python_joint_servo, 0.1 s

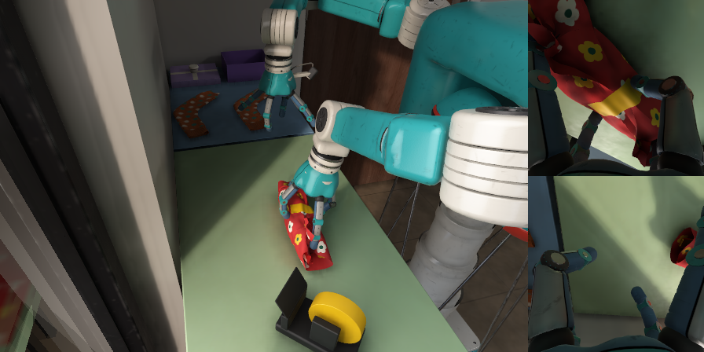R joints 82 73 -75 119 96 -83 14, 402 -268 127, 1 1 -100, 65 76 1, 60, tips 0 -37 123, 96 0 108, 0 37 123, -96 0 109. L joints 97 20 -94 97 -100 68 -86, 420 -23 42, 23 -3 -97, -97 8 -23, 48, tips 0 31 123, 88 0 115, 0 -31 123, -80 0 120. Torso joints 432. Camera 628 428 528, -21 -76 -62, -96 27 1
right.servo_j([1.427, 1.266, -1.308, 2.083, 1.675, -1.448, 0.249])
right.gripper.move(0.060)
right.move_thumb(0.000, -0.037, 0.123)
right.move_index(0.096, 0.000, 0.108)
right.move_middle(0.000, 0.037, 0.123)
right.move_ring(-0.096, 0.000, 0.109)
left.servo_j([1.700, 0.356, -1.646, 1.687, -1.751, 1.182, -1.497])
left.gripper.move(0.048)
left.move_thumb(0.000, 0.031, 0.123)
left.move_index(0.088, 0.000, 0.115)
left.move_middle(0.000, -0.031, 0.123)
left.move_ring(-0.080, 0.000, 0.120)
torso.move(0.432)

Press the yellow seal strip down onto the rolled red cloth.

right.move_thumb(0.000, -0.036, 0.123)
right.move_index(0.096, 0.000, 0.109)
right.move_middle(0.000, 0.037, 0.124)
left.servo_j([1.698, 0.355, -1.648, 1.685, -1.751, 1.182, -1.498])
left.gripper.move(0.033)
left.move_thumb(0.000, 0.027, 0.121)
left.move_middle(0.000, -0.024, 0.121)
left.move_ring(-0.083, 0.000, 0.117)
